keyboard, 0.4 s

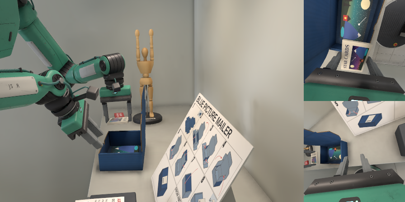R -159 329 881, 47 79 39, 8 40 -91, 36. L -138 381 1224, 5 100 4, -100 5 0, 74. Base. Camera 1266, -1 25 97, 100 3 0

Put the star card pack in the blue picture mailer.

R> s1 L> d15 f6 s82 e1 j1 x3
